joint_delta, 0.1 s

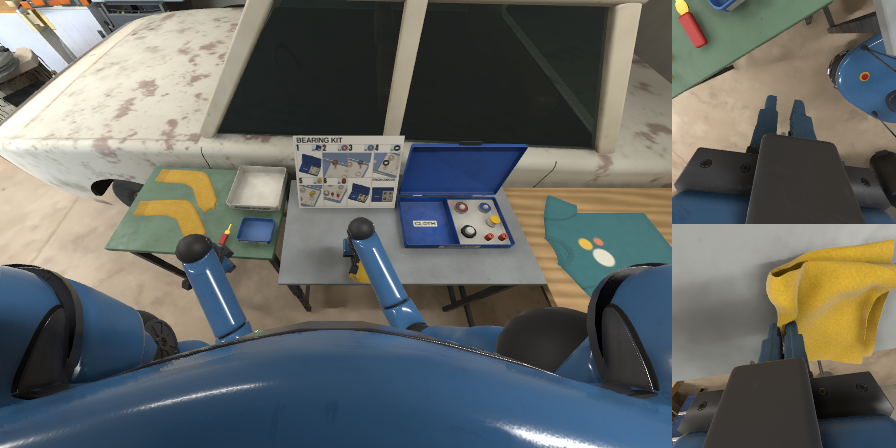R joints -24 0 105 0 -104 25, 402 -73 39, 0 0 -100, -2 -100 0, 8. L joints 28 -11 127 0 -106 -70, 352 361 104, 16 8 -98, -66 -74 -16, 18. Torso joints 738. Base. Head 0 60. Camera 97 0 828, 50 0 -87, 0 -100 0

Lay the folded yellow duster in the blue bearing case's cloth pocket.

R520480553520499491498 L500499501500500500500 B500500500
